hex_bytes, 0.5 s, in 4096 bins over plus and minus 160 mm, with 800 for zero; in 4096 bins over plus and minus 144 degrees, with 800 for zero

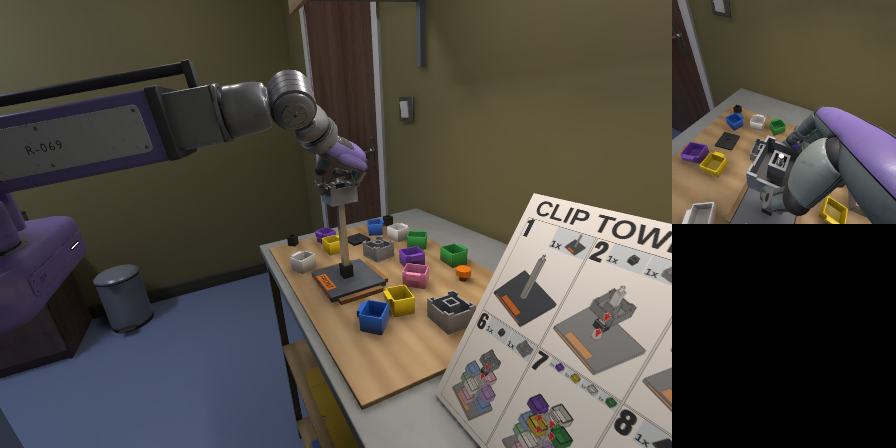R -8 159 666, -20 88 43, 92 1 40, 29, tips 15 11 122, 15 79 123, 7 32 70, -8 28 65, -17 31 57. Base. Camera 395, -3 34 94, 100 10 0

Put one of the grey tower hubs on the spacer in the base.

57880BCC8800800800D8F800800800800800800800800800800800800800800800800800800
